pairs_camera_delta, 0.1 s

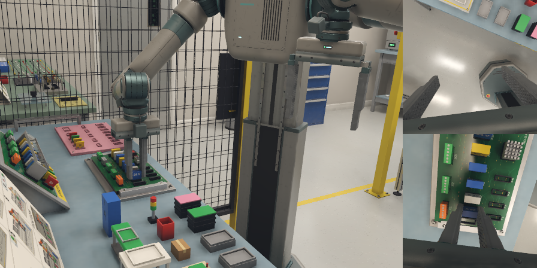R -190 115 1148, -4 95 30, 87 -11 47, 28. L 257 -34 849, -4 95 31, -86 -19 48, 128. Base. Camera 514, 4 -95 -30

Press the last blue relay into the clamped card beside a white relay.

R: position x=+0 y=+0 z=+0 rotation rx=+0.1 ry=+0.0 rz=+0.0 grip=+15 | L: position x=+0 y=+1 z=+0 | base forward=+0 left=+0 turn_left=+0.0
